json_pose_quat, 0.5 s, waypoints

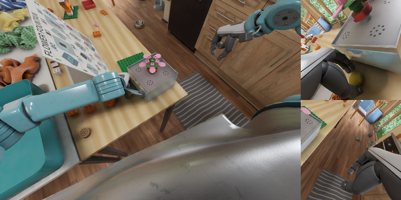R 382 -420 155, -7 0 -100, 99 -9 -7, 11, tips 15 29 124, 15 66 125, 6 43 74. L 449 -49 26, 0 0 -100, -94 34 0, 44, tips 15 -17 124, 24 -76 125, 6 -76 125. Base. Camera 148 -26 488, 42 -19 -89, -41 -91 0
{"right": {"position": [0.382, -0.420, 0.155], "rotation": [0.022, -0.736, -0.676, 0.025], "gripper": 0.011, "thumb": [0.015, 0.029, 0.124], "index": [0.015, 0.066, 0.125], "middle": [0.006, 0.043, 0.074]}, "left": {"position": [0.449, -0.049, 0.026], "rotation": [0.000, 0.575, -0.818, 0.000], "gripper": 0.044, "thumb": [0.015, -0.017, 0.124], "index": [0.024, -0.076, 0.125], "middle": [0.006, -0.076, 0.125]}, "base": [0.000, 0.000, 0.000]}

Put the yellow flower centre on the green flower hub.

{"right": {"position": [0.382, -0.420, 0.154], "index": [0.015, 0.065, 0.125]}, "left": {"position": [0.449, -0.049, 0.025], "gripper": 0.032, "thumb": [0.015, -0.024, 0.125], "index": [0.023, -0.069, 0.125], "middle": [0.006, -0.069, 0.125]}}
